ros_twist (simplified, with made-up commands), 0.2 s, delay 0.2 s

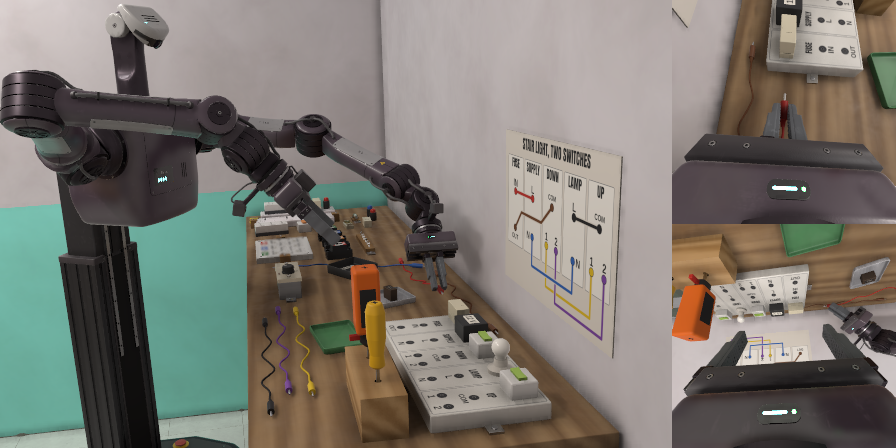R 609 -184 250, 59 31 -74, -47 88 0, 110. L 741 97 61, 33 -61 -72, -88 -48 1, 10. Base. Camera 1088 -1279 546, -38 89 -23, 92 38 -5

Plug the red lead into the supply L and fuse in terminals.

right_twist: {linear: {x: 0.001, y: -0.003, z: -0.001}, angular: {x: 0.00, y: 0.00, z: 0.00}}
right_gripper: {position: 0.110}
left_twist: {linear: {x: 0.015, y: -0.030, z: -0.004}, angular: {x: 0.00, y: 0.00, z: 0.00}}
left_gripper: {position: 0.000}
cmd_vel: {linear: {x: 0.000, y: 0.000}, angular: {z: 0.00}}
